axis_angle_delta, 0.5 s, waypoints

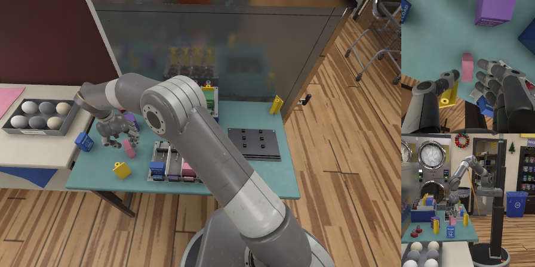R 353 619 972, 3 -4 -100, 69 -73 5, 37, tips 0 -31 176, 30 28 178, 0 28 178, -30 29 178. Base. Head 15 56. Camera 8 176 1704, 54 15 -83, 27 -96 0

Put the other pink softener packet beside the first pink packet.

position: 0.1 0.0 -2.1; rotation: 0.07 -0.05 1.00 0.6; gripper: 1.0; thumb: 0.0 1.4 -0.3; index: 0.0 -0.9 -0.1; middle: 0.0 -0.9 -0.1; ring: 0.0 -0.9 -0.1
base: 0.0 0.0 0.0
